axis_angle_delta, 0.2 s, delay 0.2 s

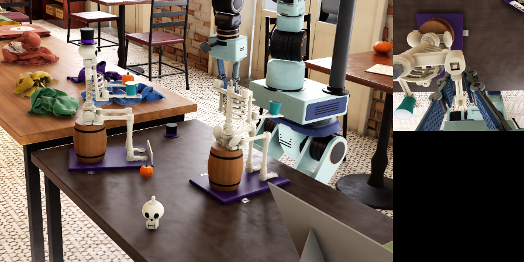R 372 112 263, -11 -2 -99, 26 -97 -1, 19. Base. Camera 1372 1299 741, -56 -75 -36, -81 58 4

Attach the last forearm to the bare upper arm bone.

position: 0.0 0.0 -0.8; gripper: 0.0
base: 0.0 0.0 0.0
